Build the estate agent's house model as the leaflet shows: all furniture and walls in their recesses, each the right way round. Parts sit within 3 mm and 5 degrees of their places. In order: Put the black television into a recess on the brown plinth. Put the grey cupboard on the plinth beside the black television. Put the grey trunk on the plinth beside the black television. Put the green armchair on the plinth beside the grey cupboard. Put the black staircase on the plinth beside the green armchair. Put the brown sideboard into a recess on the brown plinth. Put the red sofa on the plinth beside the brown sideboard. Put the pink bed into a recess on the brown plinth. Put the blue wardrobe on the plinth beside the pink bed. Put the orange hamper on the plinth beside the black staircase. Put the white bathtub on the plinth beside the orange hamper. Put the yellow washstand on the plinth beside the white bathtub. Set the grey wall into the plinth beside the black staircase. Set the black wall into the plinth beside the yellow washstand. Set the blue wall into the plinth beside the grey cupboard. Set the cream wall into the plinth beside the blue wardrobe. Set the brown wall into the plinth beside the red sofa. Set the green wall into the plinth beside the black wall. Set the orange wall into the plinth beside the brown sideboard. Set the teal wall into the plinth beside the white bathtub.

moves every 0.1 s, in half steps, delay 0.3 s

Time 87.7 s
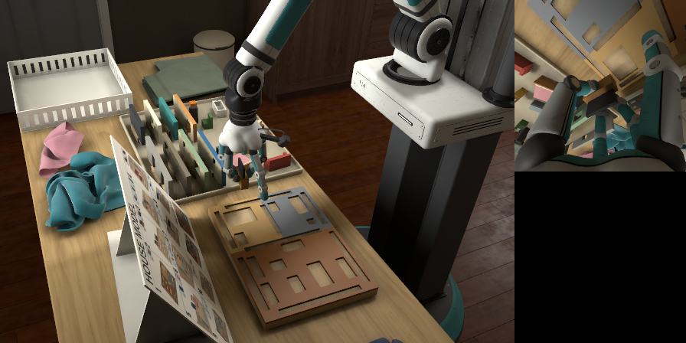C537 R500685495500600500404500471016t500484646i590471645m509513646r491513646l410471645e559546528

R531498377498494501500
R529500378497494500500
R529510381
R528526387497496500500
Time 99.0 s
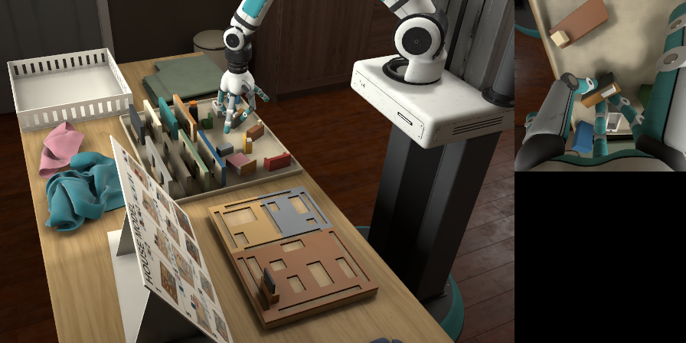C537 R493703601500600500414500551022t500480646i612463629m511516647r489515647l388464630e544555581

Rt500503498i499500501m498497498r502497498l501500501
Rt500507496i495502504m497494496r504494496l506502505
Rt500511494i494502505m496493495r505493495
R502494499t500510495i494502505r504493496l506502505
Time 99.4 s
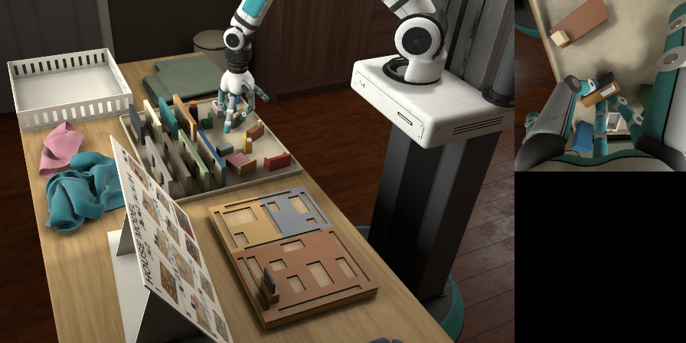C537 R493703601500600500414500551018t500481647i612463629m510514647r491514647l388464629e544555581

R503486498i494502505l506502505
R504464489500492500500i494502505m497494497l506502505
R503438475500480500500i494502504r502493496l506502504
R507426454500464500500i494502504l506502504
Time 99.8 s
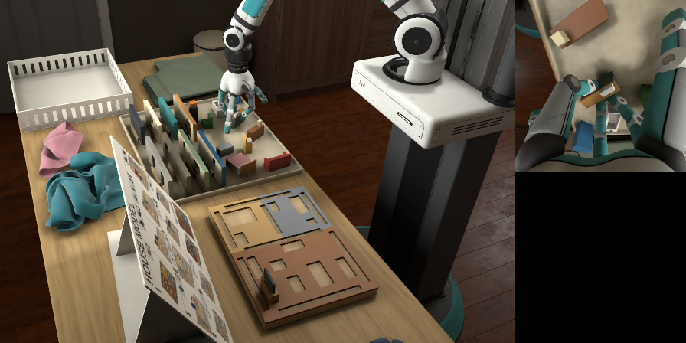C537 R493703601500600500414500551015t500483646i606465634m508513646r492513646l394466635e545554580

R510432431500448500500i494502504r502492496l507502504
R512452415500436500500i493502504l507502504
R510476406500428500500i493502504m498493497l506502503
R509492401499424498500i494502503l505502503
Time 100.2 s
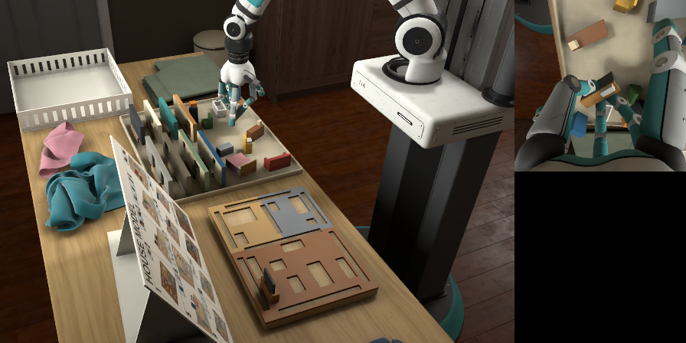C537 R494690594500600500405500532015t500483646i599468640m508513646r492513646l401468640e554545573

R511498400499422498500i495502502l505502502
R511498400498424501500
R512498399498424501500
R511498400497424500500
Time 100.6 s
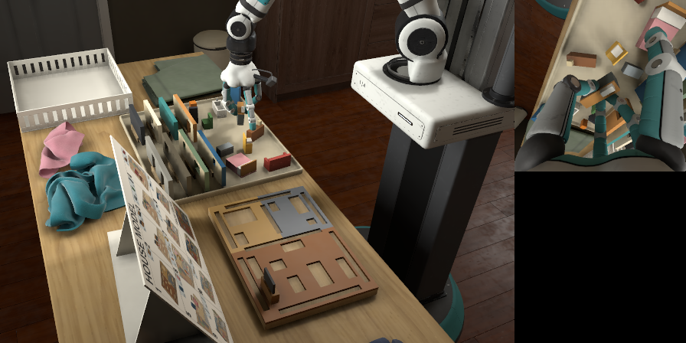C537 R496685573500600501403500477015t500483646i592470644m508513646r492512646l408470644e557541562

R512498402499422498500
R512498402500422500500
R511498400498424501500
R511498400497424500500
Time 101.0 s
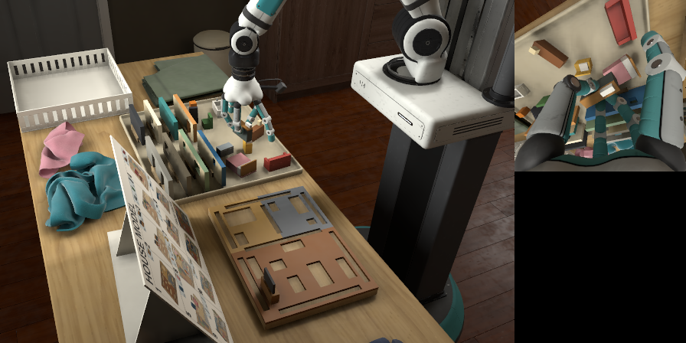C537 R498685550500600500432500427015t500483646i589471645m508512646r492512646l411471645e558540553

R512498402499424498500t500510495m499493497r501492497
R510498403500424500500
R509498401498424501500
R511500400497422500500
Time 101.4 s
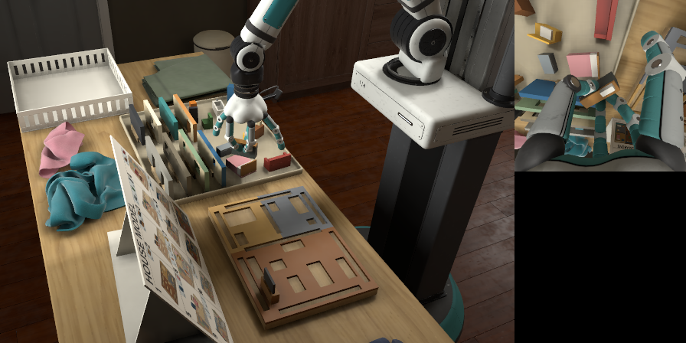C537 R501685528500600500484500401015t500483646i589471645m508512646r492512646l411471645e559541543

R509498401497422500500
R510498403499424498500
R510498403499424498500
R512498402498424501500
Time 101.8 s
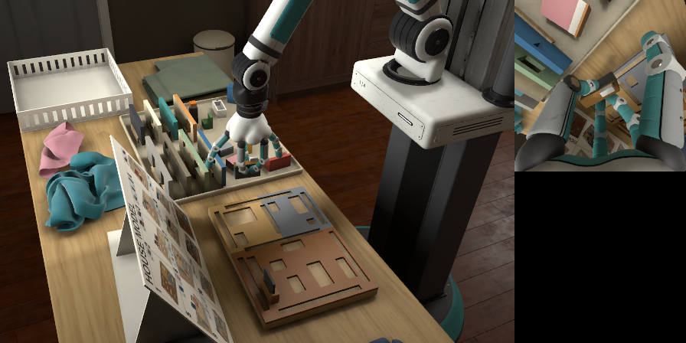C537 R503685505500600500542501409015t500483646i589471645m508512646r491512646l411471645e560543533

R511498400498424501500
R510498403497422500500
R508498403497422500500
R509504404500426500500m500492497
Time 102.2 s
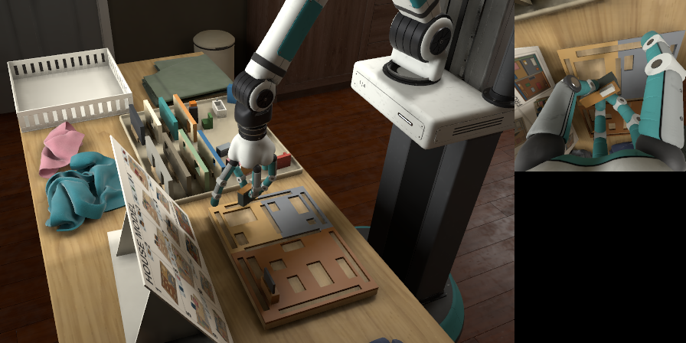C537 R505685483500600501585501448015t500483646i589471645m508512646r491512646l411471645e560547522

R511516407500428500500
R510530419497436500500
R507540438497450500500
R505536461498466501500
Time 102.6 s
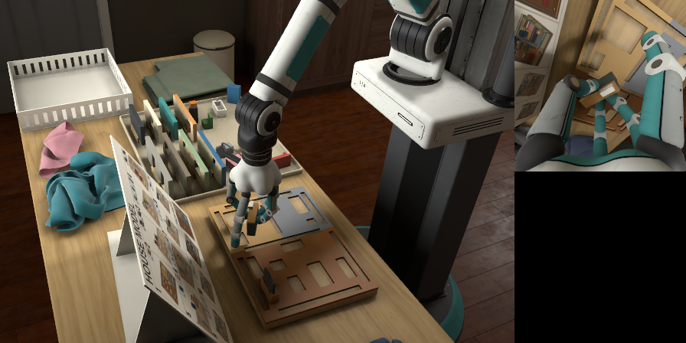C537 R507687461500600501600500504015t500483646i589471645m509512646r491512646l411471645e560554511

R502522480498482501500
R502510493
hold
hold
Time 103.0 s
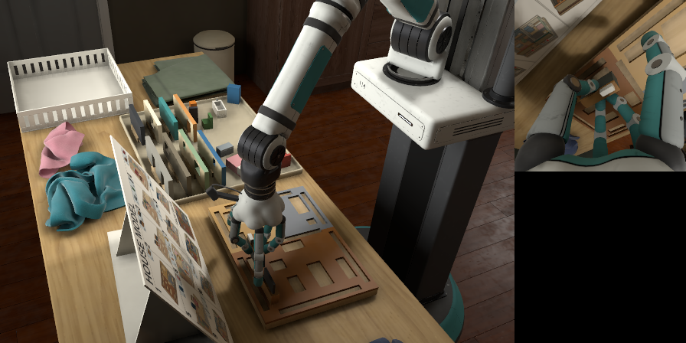C537 R509695449500600501593500537015t500483646i589471645m509512646r491512646l411471645e558562504

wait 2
R500498503r500492497
R499496506
R499496506
hold
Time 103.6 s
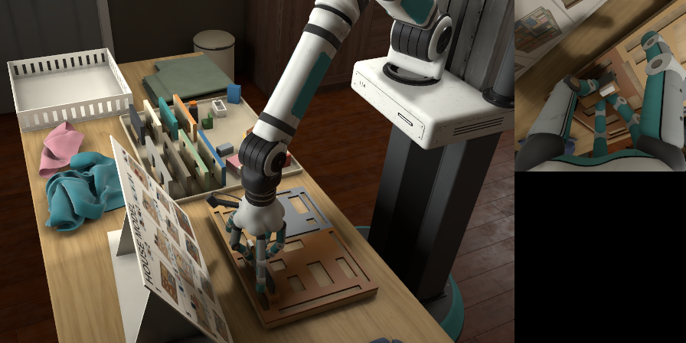C537 R509696448500600500593500538015t500483646i589471645m509512646r491512646l411471645e558562504

hold
R502504503498498501500
R504508502497498502500
R504508502498500504500
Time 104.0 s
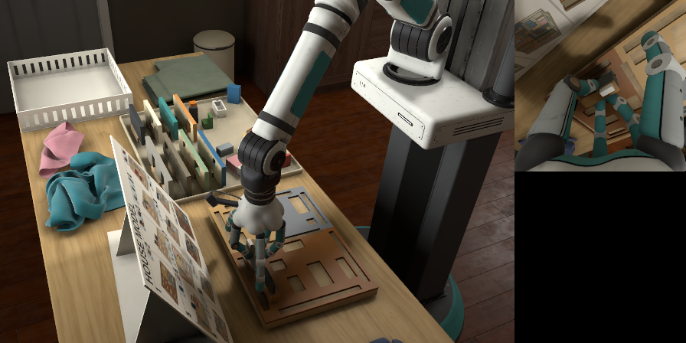C537 R508695448500600500593500538015t500483646i589471645m509512646r491512646l411471645e558562504

R502506503
R502502503498500501500
hold
hold
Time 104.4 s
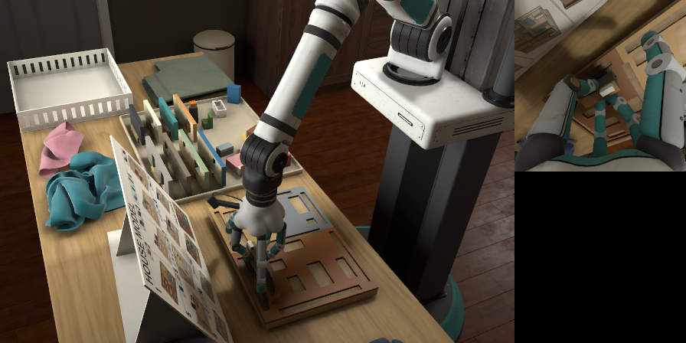C537 R509697448498600499592503538015t500483646i589471645m509512646r491512646l411471645e558562504

hold
hold
R501500502m501493497r500492496
hold
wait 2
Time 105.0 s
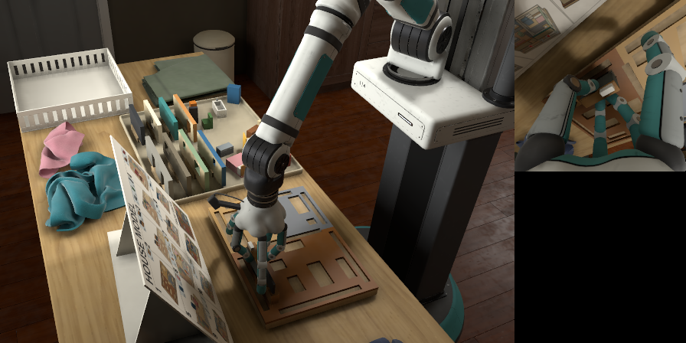C537 R509698448497600498592503538015t500483646i589471645m509512646r491512646l411471645e558562504

R500498503
R500500503498502501500
R500502503
R500502503
R500504503
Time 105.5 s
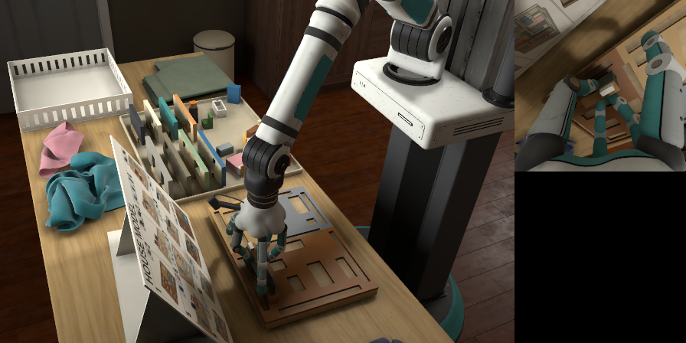C537 R509698448497600498592503538015t500483646i589471645m509512646r491512646l411471645e558562504

R501504502
R501504502
R501502502
Rt500511494r499492497
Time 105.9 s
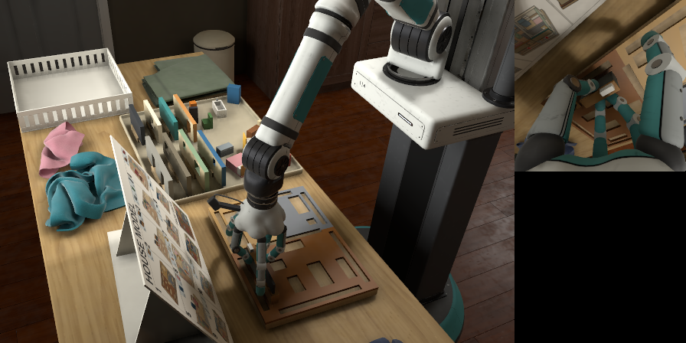C537 R509699449497600498593504538015t500483646i589471645m509512646r491512646l411471645e557563503

hold
hold
R501502502t500506497m500497499r499496499
Rt500499500m500499500r500499500
Rm501500500r499500500
